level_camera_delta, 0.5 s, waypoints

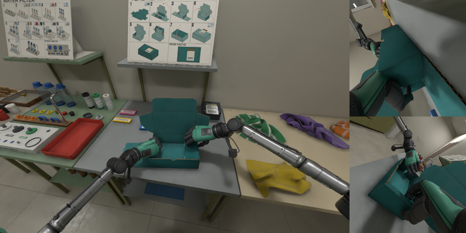R 93 500 391, -20 94 27, -98 -21 3, 35, tips 15 22 124, 21 71 126, 4 71 125, -13 72 121, -27 74 109. L -106 509 421, 0 35 94, -100 0 0, 0, tips 18 -36 107, 19 -50 108, 7 -45 62, -10 -43 56, -22 -42 51. Base. Head 4 38. Camera 560, 0 63 77, 100 0 0

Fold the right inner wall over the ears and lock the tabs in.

R498524502500500477496t501504500i500498499m500499500r500496500l500495500 L501504499503500500500t501482488i503514489m500500500r500500500l500500500 B500500500
